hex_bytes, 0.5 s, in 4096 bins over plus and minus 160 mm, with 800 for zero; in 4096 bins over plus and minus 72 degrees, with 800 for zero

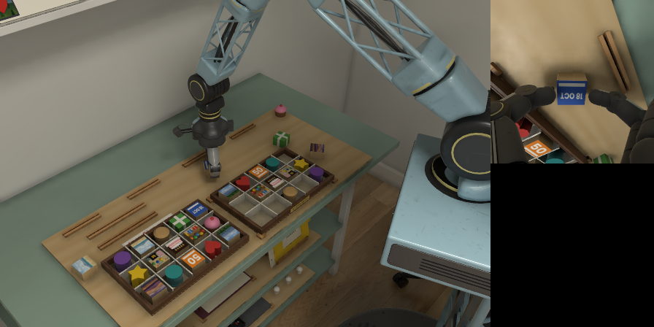R -82 950 1162, 0 100 5, -20 -5 98, 44, tips 0 -35 158, 30 124 157, 0 33 160, -30 125 157. Base. Camera 987, 1 63 78, 100 -2 0

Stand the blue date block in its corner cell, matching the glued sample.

800800800800800800C7D8008338008008008008007A57ED8007E5809800800800
